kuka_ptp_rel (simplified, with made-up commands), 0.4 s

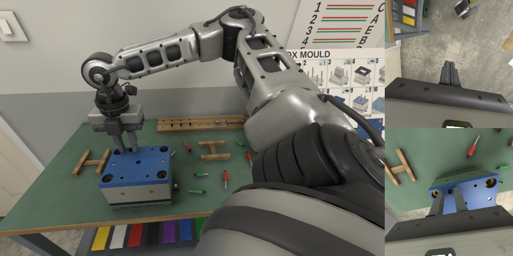R joints 120 49 -120 108 -74 78 102, 424 -224 142, 0 0 -100, -76 -65 0, 24. L joints 105 67 -81 124 108 -105 105, 336 260 222, 1 0 -100, -71 70 -1, 0. Torso joints 396. Base. Head -54 36. Camera 91 -70 444, 47 -65 -59, -81 -59 0

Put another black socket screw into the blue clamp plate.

R: PTP_REL {A1 1.00, A2 0.16, A3 0.62, A4 -0.65, A5 1.02, A6 1.47, A7 -0.17}
L: PTP_REL {A1 -0.02, A2 0.04, A3 0.00, A4 -0.02, A5 -0.02, A6 0.01, A7 -0.06}
L: GRIP(5.0)
